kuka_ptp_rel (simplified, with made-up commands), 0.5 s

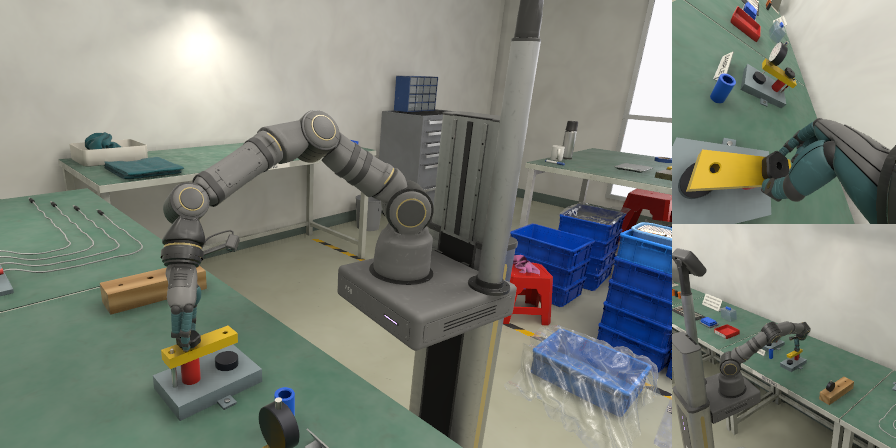R joints 30 49 46 77 0 46 -64, 582 94 908, 0 -1 -100, 46 89 -1, 22, tips 12 14 104, 13 60 105, 6 36 62. Torso joints 511. Base. Camera 744 762 1324, -52 -79 -32, -84 54 3

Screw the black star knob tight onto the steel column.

PTP_REL {A1 -44.23, A2 -15.50, A3 -48.33, A4 13.35, A5 -10.40, A6 -18.15, A7 70.76}
GRIP(3.2)
SET_thumb({thumb_x 3.4, thumb_y 25.0, thumb_z -12.0})
SET_index({index_x 4.4, index_y -24.1, index_z -13.4})
SET_middle({middle_x 0.0, middle_y 0.0, middle_z -4.4})
